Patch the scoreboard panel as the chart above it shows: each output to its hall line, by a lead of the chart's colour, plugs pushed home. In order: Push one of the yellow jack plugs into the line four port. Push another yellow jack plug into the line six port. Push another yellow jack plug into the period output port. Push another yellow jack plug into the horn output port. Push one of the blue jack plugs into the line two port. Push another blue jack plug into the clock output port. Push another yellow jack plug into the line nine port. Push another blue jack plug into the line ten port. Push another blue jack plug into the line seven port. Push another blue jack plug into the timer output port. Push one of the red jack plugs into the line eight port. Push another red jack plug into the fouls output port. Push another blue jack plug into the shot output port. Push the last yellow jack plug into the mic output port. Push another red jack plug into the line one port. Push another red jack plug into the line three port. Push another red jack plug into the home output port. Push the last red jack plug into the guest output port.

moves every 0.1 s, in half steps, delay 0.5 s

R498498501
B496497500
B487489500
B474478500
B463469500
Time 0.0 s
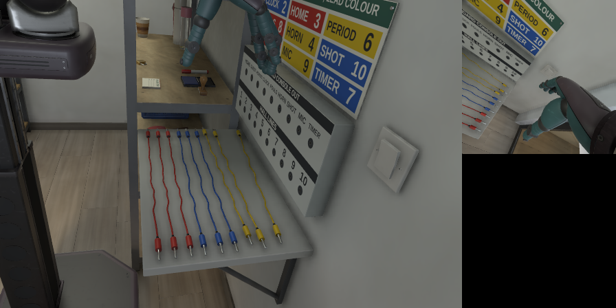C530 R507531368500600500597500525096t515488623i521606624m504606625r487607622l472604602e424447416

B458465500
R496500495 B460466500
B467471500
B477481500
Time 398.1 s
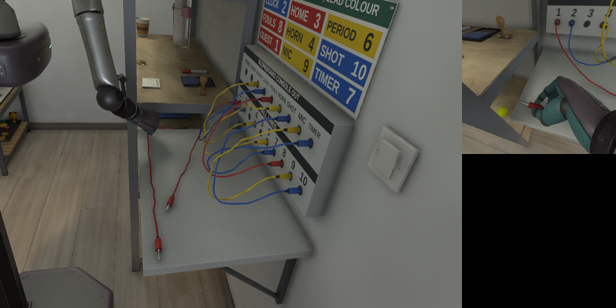C530 R446636516486581557598503519002t516534624i516557625m507545563r490542556l478542551e398517510

R558436479507544517500m500500501
R571444483507544517500
R578450485506544515500
R583456487505544513500e529444459
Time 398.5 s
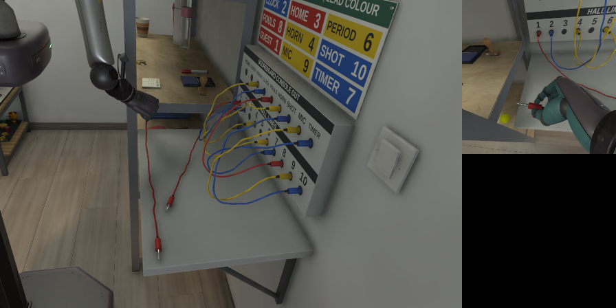C530 R448620511491577563599513498003t515533624i517557626m507545562r490543556l478542551e402498506

R585464486505546513500e524458467
R585472486504546511500
R585480486504546511500
R585488486504546511500
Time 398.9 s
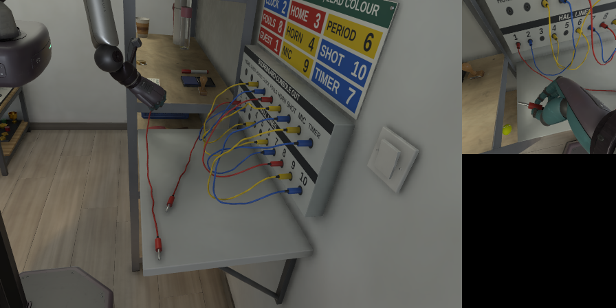C530 R458609508501574567594523474003t515533624i516557626m507545563r490543555l478542551e408483498

R585496486504546511500
R584504489504546509500
R583512491502544510500
R584518495501544508500
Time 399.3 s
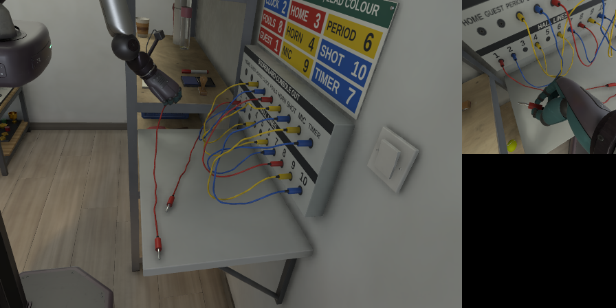C530 R473603506513573568582531451003t515533624i516557626m507545563r490543555l478542551e413477493

R587522496501542508500
R591526501500542506500
R593528507502540506500t502516495i503483494
R588528511502536506500
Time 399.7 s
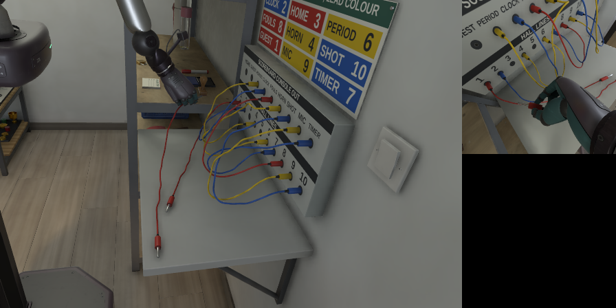C530 R488603504526572564564537432003t515533624i516557626m507545563r490543555l478542551e416480493

R580526512502532506500e517588521
R566520509500526504500e520572512
R547514505499520503500t502518494i503481492e516556507
R529508504t502517495i503482493e510538505
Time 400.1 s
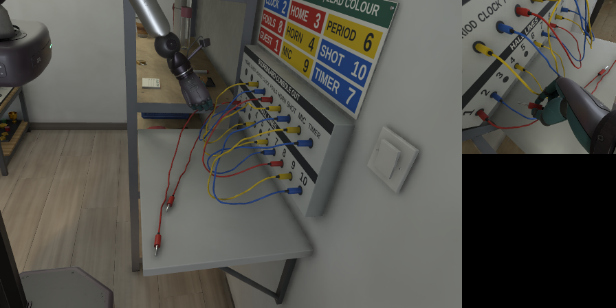C530 R504607504538573556543540419003t515533624i516557626m507545563r490543555l478542551e417492499

R513504499500506500500
hold
R501498497
hold
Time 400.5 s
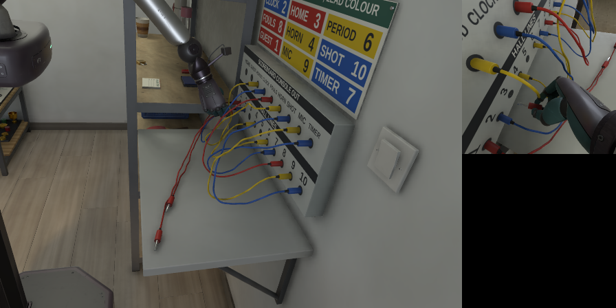C530 R517612506545574549527541413003t515533624i516557626m507545563r490543555l478542551e420504501

hold
hold
hold
R500498496501506502500
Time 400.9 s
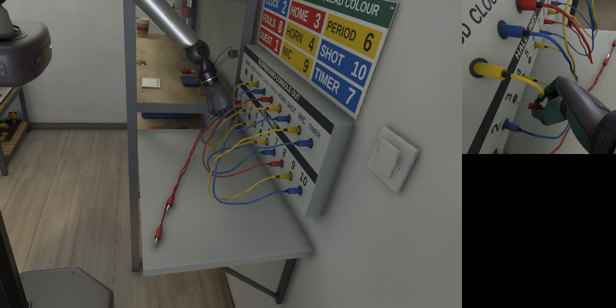C530 R520613506547575547523541412003t514533625i517557626m507545563r490543555l478542551e420507502

R504498494501514502500
R504500494501516502500
R503500497500516500500
R501498497
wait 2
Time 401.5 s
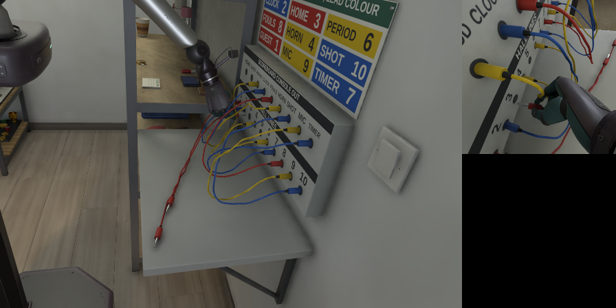C530 R521613506547575546522541411003t514533625i517557626m507545563r490543555l478542551e420507502

hold
hold
hold
R506498498500502500500
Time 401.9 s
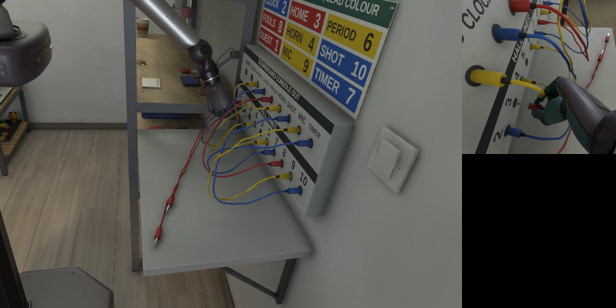C530 R521613506551575542514541410003t514533625i517557626m507545563r490543555l478542551e419510503

R513500499
R517500500
R516498502
hold
hold
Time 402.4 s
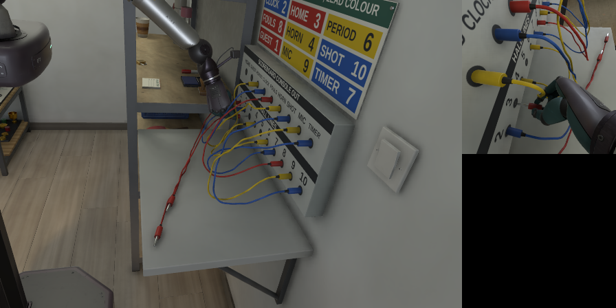C530 R522613506551575542514541410003t514533625i517557626m507545563r490543555l478542551e419510503

R499498498
hold
hold
R504498499
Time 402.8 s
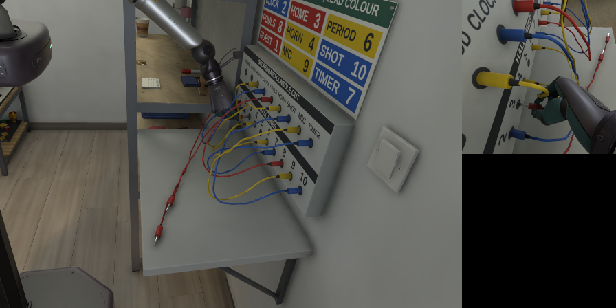C530 R524613506551575542513541410003t514533625i517557626m507545563r490543555l478542551e421512502

R509498501
R516498502
R517498504
R519496503500500500500t503520493i503479491
R517496504t505523491i504476489
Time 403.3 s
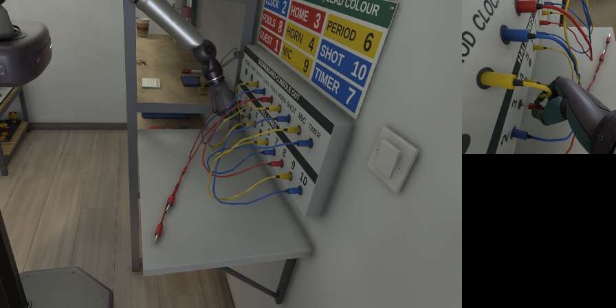C530 R525613506551575542513541410003t514533625i517557626m507545563r490543555l478542551e421512502

Rt507526490i504473487
Rt507523491i501478489
R503504503t506516495i502485494m500499501r500499501l500500501
Rt505510497i502490496m500499503r500499503l501499502
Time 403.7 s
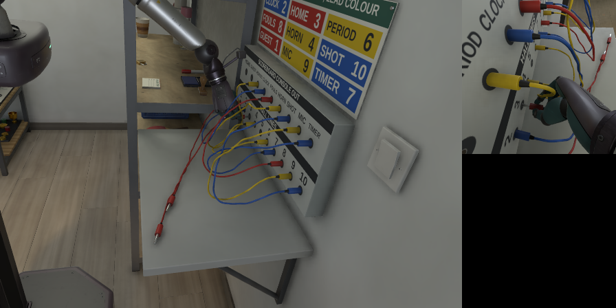C530 R526613507551575541513541410002t511534624i518556626m507545563r490543555l478542551e423513502

Rt504505499i500495498m500499504r500498504l501499503
Ri499495498m500499504r500499504l501499503
hold
Rm499500503r500499502l500499502
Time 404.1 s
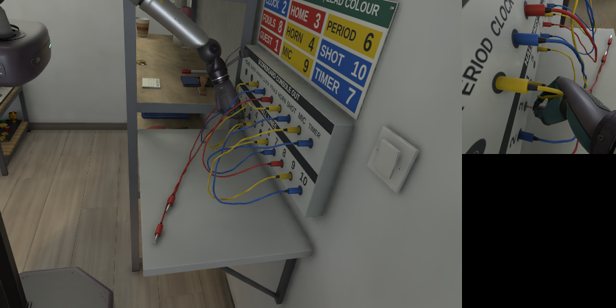C530 R528612507551576541513541410000t512537623i518552625m507545563r490543556l478542551e424513501

R501504502t503504499i501496499
R499502498t502499500i499502500m500500503r500500502l500500502
R499500496t502493501i499511501m500500504r500500504l500500503
Rt501491501i498514501m500500504r500499504
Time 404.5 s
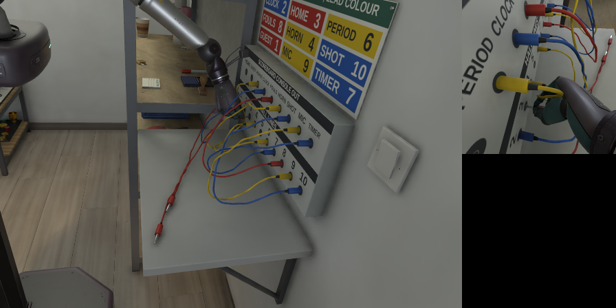C530 R528612507551575541513541410000t513537623i517552625m507544568r490542560l479540555e424514501

Rt500491501i498514501
Rt500495500i499507500l501500501
Rt500499500i500502500
hold
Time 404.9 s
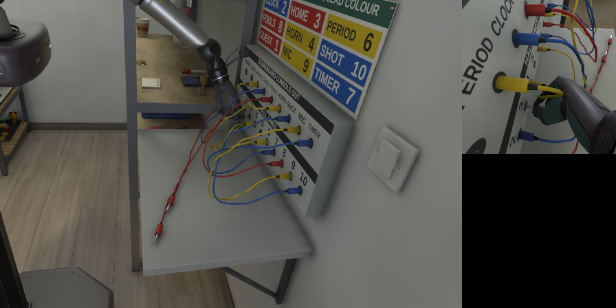C530 R528612507551575541513541410000t515534624i516555625m506544572r490541563l478540557e424513501

Ri500499500
hold
hold
R495500498497494499500
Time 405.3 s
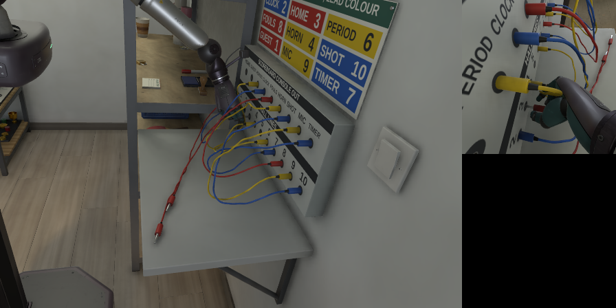C530 R528612507551575541513541410013t515527624i515567626m506544574r490540566l479539559e424513501

R491500499492488497500
R487502501490484495500
R487504501490482495500
R487504501492486497500
R491504499
hold
R497500497
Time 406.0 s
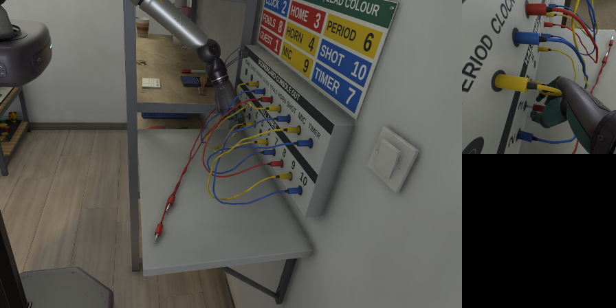C530 R527613507550576542517539409013t515527624i515566626m506544574r490540566l479540559e422513502

hold
hold
Rt500505500i500495500
hold
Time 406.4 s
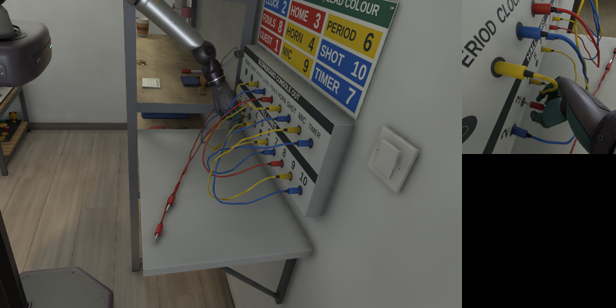C530 R526614507548577542524534409013t515527624i515566626m506544574r490540566l479540559e420514503

Rt500505500i500494500
Rt500505500i501494500
Rt500505500i501494500
Rt500502499i500497499
Rt501515495i502483494m500500499r500501499l500500499
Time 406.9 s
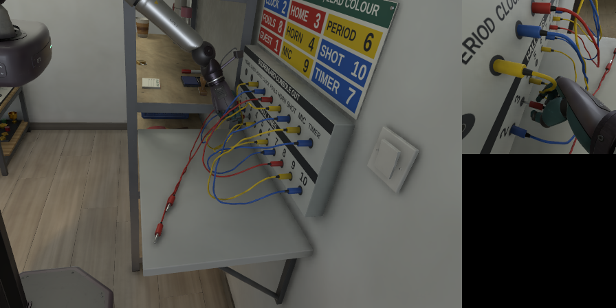C530 R526614507548577542524534409007t515531625i515562626m506544574r490540566l479540559e420514503

Rt503528489i505472487m500500497r500500497l500500497
Rt504535484i507465482
Rm500500497r500500497
Rm500500497r500500497l501501498
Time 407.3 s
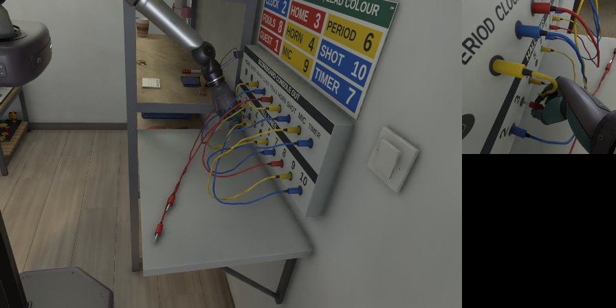C530 R525614507548577542524534409004t515533625i516560626m506544574r490540566l479540559e420514503

Rm500500497l501501498
Rm500500497r500500497l500501498
hold
Rt504534484m500500497r500501497l500500498
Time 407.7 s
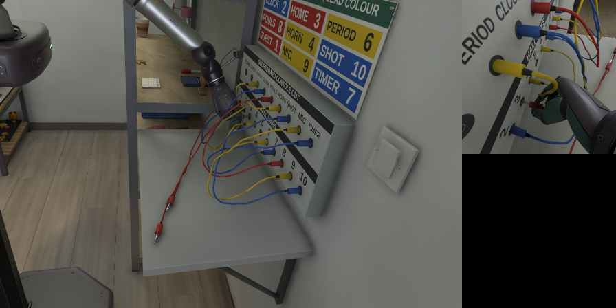C530 R526614507548577542524534409001t515535624i516558626m506544571r490540562l479540556e420514503

hold
Rm500500497l500501498
Rm500500497r499501499
hold
hold
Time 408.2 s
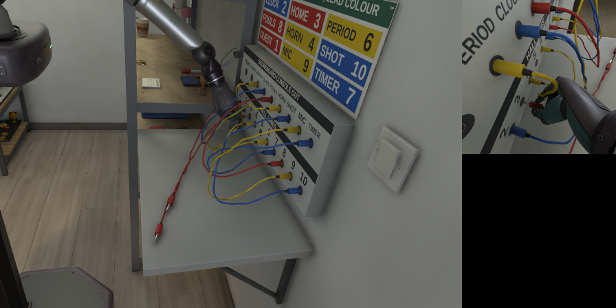C530 R526614507548577542524534409001t515535624i516558626m506544567r490540559l479541554e420514503

R502496499m500501499r500501499l500500499
R506496500
R511496500
R513496501
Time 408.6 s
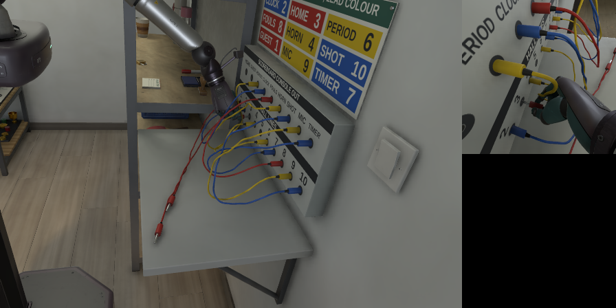C530 R526614507548577542524534409001t515535624i516558626m506544564r490541557l478542552e420514503

R516496502
R515496505
R511496502
hold
R504496500
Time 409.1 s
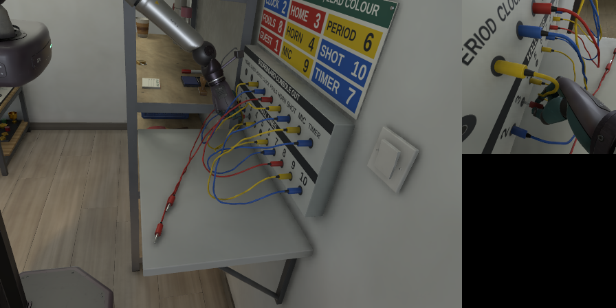C530 R526614507548577542524534409001t514535624i516558626m506545563r490542556l478542551e421514503

hold
hold
R502498499t505531486i507468484m500499501r500501500l500500501
R497498499t503517493i503483492m500498504r500499504l500500503
